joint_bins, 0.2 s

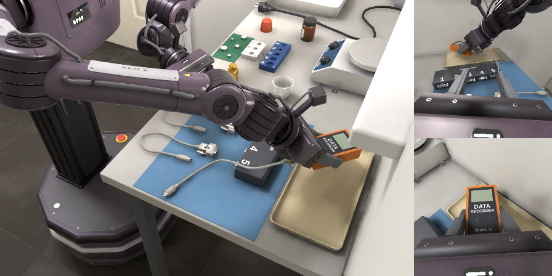R joints 99 26 -114 66 -24 14 -82, 745 -47 825, 52 55 -66, 73 -69 0, 60. L joints 96 22 -109 123 -36 -77 -41, 509 -54 871, 93 -29 -24, -31 -95 -5, 55. Torso joints 543. Camera 811 -613 1404, -36 60 -71, 87 48 -3

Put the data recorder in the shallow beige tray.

124 115 124 99 134 165 109 115 128 128 128 128 128 128 128 128 128
